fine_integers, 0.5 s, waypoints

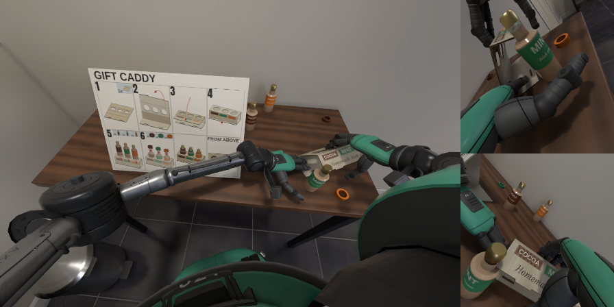R 287 -428 90, 22 1 -97, 97 6 22, 84, tips 15 -3 124, 21 96 125, 4 97 125, -13 97 122, -28 97 106. L 332 -290 -21, 3 -17 -98, -6 98 -17, 85, tips 116 -44 45, 30 -141 100, 4 -147 107, -7 -136 106, -17 -39 55. Base. Camera 119 -22 487, 57 -20 -80, -29 -96 3
28705,-42779,8994,20417,21684,2456,8405,1485,-265,12441,2074,9616,12517,409,9665,12493,-1271,9659,12159,-2783,9683,10624,33185,-28961,-2147,-956,31041,-2723,8503,11588,-4412,4543,2982,-14080,10036,359,-14749,10747,-734,-13637,10604,-1685,-3949,5468,0,0,0

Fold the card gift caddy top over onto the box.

28074,-42949,6177,19836,21064,3565,7116,1501,-330,12423,2132,9255,12601,412,9548,12510,-1270,9671,12162,-2720,9632,10643,33135,-28627,-3187,-953,31211,-1833,6983,11592,-4376,4456,2928,-14085,9998,443,-13567,11724,-443,-12858,11171,-1662,-3904,5513,-11,4,-1
